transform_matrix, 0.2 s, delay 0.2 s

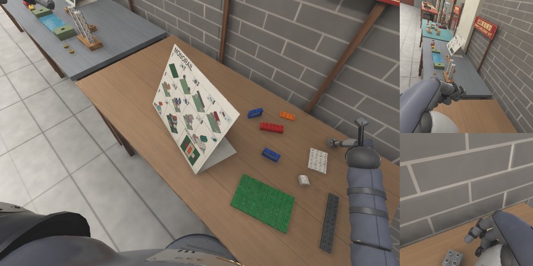R 604 -424 77, 62 18 -77, 29 -96 1, 34, tips 15 13 125, 15 80 126, 6 44 74, -10 40 66, -21 40 60. L 420 369 560, 73 -39 -56, -52 -85 -8, 96, tips 15 12 123, 21 -106 124, 4 -106 125, -13 -107 122, -28 -104 102. Base. Head 13 55. Camera 120 16 681, 55 12 -82, 22 -98 0
right matrix: 0.733 0.288 0.617 0.604 0.226 -0.958 0.179 -0.424 0.642 0.008 -0.767 0.077; gripper: 0.034; thumb: 0.015 0.013 0.125; index: 0.015 0.080 0.126; middle: 0.006 0.044 0.074; ring: -0.010 0.040 0.066; little: -0.021 0.040 0.060
left matrix: 0.442 -0.517 0.733 0.420 -0.348 -0.852 -0.391 0.369 0.827 -0.083 -0.556 0.560; gripper: 0.096; thumb: 0.015 0.012 0.123; index: 0.021 -0.106 0.124; middle: 0.004 -0.106 0.125; ring: -0.013 -0.107 0.122; little: -0.028 -0.104 0.102
base: 0.000 0.000 0.000
head: 0.221 0.966

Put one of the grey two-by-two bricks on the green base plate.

right matrix: 0.738 0.259 0.624 0.606 0.202 -0.966 0.162 -0.430 0.644 0.006 -0.765 0.066; middle: 0.006 0.044 0.075; ring: -0.010 0.041 0.066
left matrix: 0.441 -0.517 0.733 0.420 -0.348 -0.852 -0.391 0.368 0.827 -0.083 -0.556 0.560
